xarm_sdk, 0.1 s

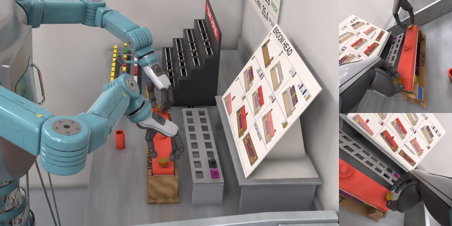R 510 -157 141, 0 0 -100, 99 -15 0, 32, tips 15 23 124, 24 70 126, 7 70 125. L 508 129 122, 0 1 -100, -69 72 1, 16, tips 19 -33 123, 23 -64 125, 6 -63 124. Base. Camera 460 -1185 899, 5 85 -52, 100 -5 2
right.set_servo_cartesian([510.2, -157.4, 140.7, -179.8, -0.1, 81.4])
right.set_gripper_position(283)
right.move_thumb(15.1, 23.3, 124.3)
right.move_index(23.5, 70.1, 125.7)
right.move_middle(6.7, 70.4, 125.2)
left.set_servo_cartesian([507.6, 129.4, 122.3, 179.7, 0.2, -136.3])
left.set_gripper_position(142)
left.move_thumb(19.2, -32.5, 123.5)
left.move_index(23.0, -64.2, 124.7)
left.move_middle(5.7, -62.9, 124.4)
base.move(0.0, 0.0, 0.0)

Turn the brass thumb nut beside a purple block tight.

right.set_servo_cartesian([510.2, -157.6, 140.8, -179.8, -0.1, 81.4])
right.set_gripper_position(281)
right.move_thumb(15.2, 23.0, 124.3)
right.move_middle(6.6, 70.2, 125.1)
left.set_servo_cartesian([507.4, 128.8, 122.8, 179.8, -0.1, -154.0])
left.set_gripper_position(7)
left.move_thumb(15.7, -49.9, 118.0)
left.move_index(22.3, -54.8, 122.2)
left.move_middle(5.9, -53.8, 121.2)
